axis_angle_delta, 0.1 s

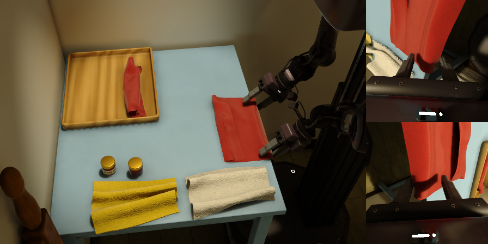R 189 -147 2, 71 0 -71, 71 0 71, 58. L 188 71 4, 66 0 -75, -74 -18 -65, 51. Base. Camera 550 808 1039, -8 -65 -75, -99 12 0

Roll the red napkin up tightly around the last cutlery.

right position: -0.2 0.0 1.1; gripper: 5.5
left position: 0.0 0.0 1.0; rotation: -0.13 -0.99 0.01 0.1; gripper: 4.8
base: 0.0 0.0 0.0
